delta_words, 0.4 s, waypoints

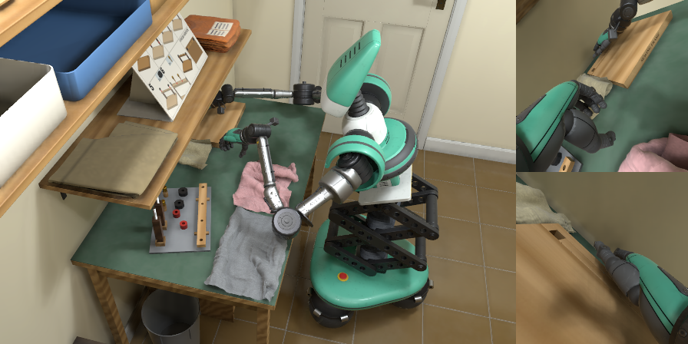R -292 1289 1726, -38 92 -1, -92 -38 -3, 0, tips 65 96 80, 22 84 106, 4 84 111, -13 78 106, -33 71 92. L -78 1194 1428, -14 98 12, 70 18 -70, 42, tips 15 -18 124, 21 -75 126, 4 -75 125, -13 -75 122, -27 -78 109. Base. Camera 1286, 0 67 74, 100 0 0

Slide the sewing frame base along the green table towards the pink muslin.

R right 35 down 1 near 11 tipaway 0t500500500i501494497m500500500r500500500l501497500 L right 1 up 1 tipaway 0t501501500i500501500m500500500r500500500l500500500 B500500500
